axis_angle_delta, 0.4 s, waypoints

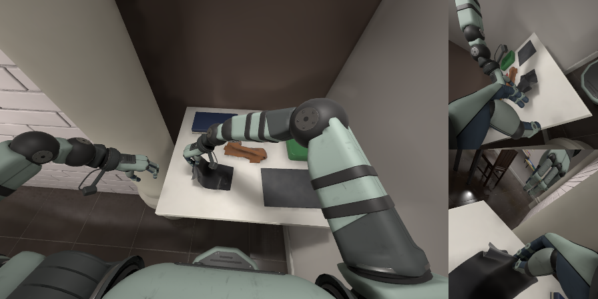R 465 154 86, -1 0 -100, 6 100 0, 0, tips 11 32 105, 20 43 106, 5 44 106, -9 36 47. L 362 288 153, 1 -1 -100, -41 91 -1, 40, tips 13 -13 105, 20 -65 106, 5 -65 105, -8 -34 56. Base. Head 5 54. Camera 127 9 670, 58 5 -81, 8 -100 0

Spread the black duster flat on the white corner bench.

right position: -0.1 -3.0 4.1; rotation: 0.06 -0.04 1.00 0.8; gripper: 0.1; thumb: 0.6 3.6 -2.0; index: -0.5 -1.6 -0.8; middle: -0.2 -1.7 -1.1; ring: 0.0 -0.1 0.2
left position: 0.0 -0.1 0.0; rotation: 0.14 -0.10 -0.99 0.9; gripper: 4.0; thumb: 0.0 0.0 0.0; index: 0.0 0.0 0.0; ring: 0.0 0.0 -0.1
base: 0.0 0.0 0.0
head: -0.4 0.0
